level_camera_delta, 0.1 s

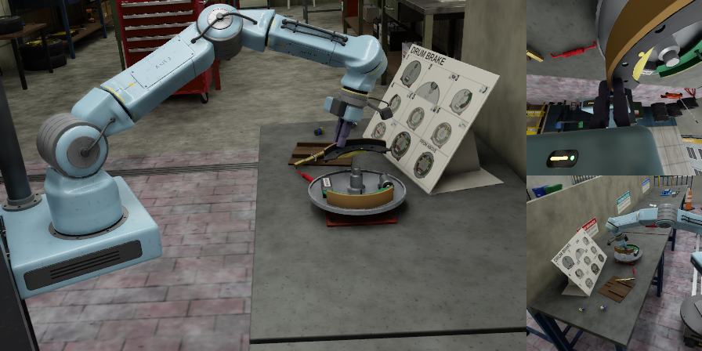R 148 449 1188, -31 94 -12, 43 2 -90, 6. Base. Camera 580, -3 40 91, 100 7 0

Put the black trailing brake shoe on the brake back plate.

R499512501495507506494 B500500500
